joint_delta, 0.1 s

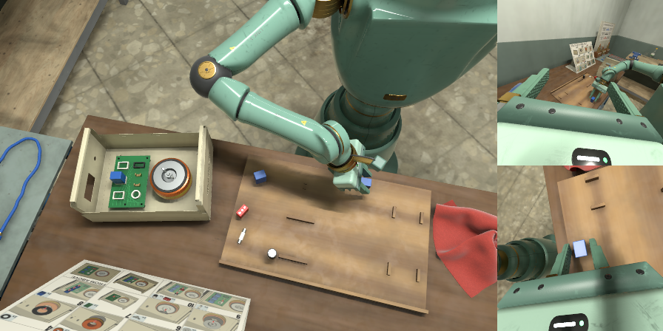R joints 80 52 -88 122 -113 59 -31, 417 -92 45, 8 58 -81, 99 -14 -1, 35. L joints 46 41 23 129 -107 101 -38, 403 242 404, 49 -86 -13, -87 -48 -6, 110. Torso joints 299. Camera 755 -316 892, -39 -8 -92, -9 99 -4

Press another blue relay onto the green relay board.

R500500500500500500500465
